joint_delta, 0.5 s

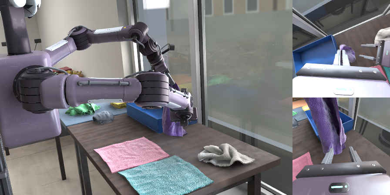R joints 87 29 -111 75 -10 13 -95, 679 16 105, 42 73 -53, 87 -50 0, 50. L joints 114 21 -106 73 -69 -2 -64, 692 115 263, 53 0 -85, -38 -89 -24, 4. Torso joints 688. Base. Camera -3 -1050 544, 42 87 -25, 89 -45 -8

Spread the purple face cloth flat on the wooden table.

R499496500495500501500496 L500500500500500500499496 B500500500
